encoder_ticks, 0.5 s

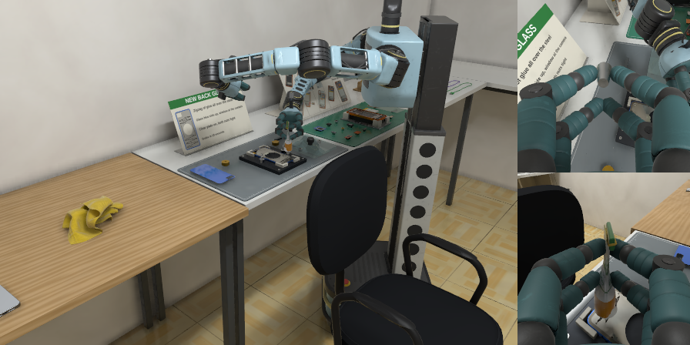R joints 59 19 -91 97 131 -10 17, 378 210 120, 0 98 -17, 100 0 1, 0, tips 19 -4 129, 19 9 129, -19 12 129, -19 -10 129. L joints 107 34 -130 51 1 91 157, 553 172 240, -24 -84 -48, -94 33 -11, 10, tips 18 13 130, 19 -13 131, -19 -6 131, -19 5 131. Torso joints 663. Base. Camera 301 1733 685, 11 -90 -43, -99 -12 0
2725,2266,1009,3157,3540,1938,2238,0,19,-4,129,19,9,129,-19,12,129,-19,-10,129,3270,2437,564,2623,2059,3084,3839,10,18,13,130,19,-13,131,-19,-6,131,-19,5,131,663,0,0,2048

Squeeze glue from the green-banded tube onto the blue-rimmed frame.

2723,2268,1013,3157,3539,1933,2237,0,19,12,120,19,-21,108,-20,-18,110,-19,20,109,3270,2437,564,2623,2059,3084,3839,0,18,5,127,19,-1,125,-19,9,124,-19,-10,123,663,0,0,2048
